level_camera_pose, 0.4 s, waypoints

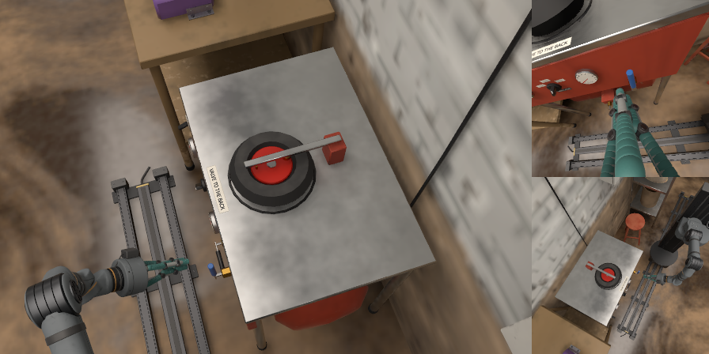R -277 1378 403, 72 59 37, 61 -28 -74, 8. Base. Camera 2130, -2 90 44, 100 3 0
R431845351572559537561472426008 B500500500

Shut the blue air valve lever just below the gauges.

R444854357572559537561472426009
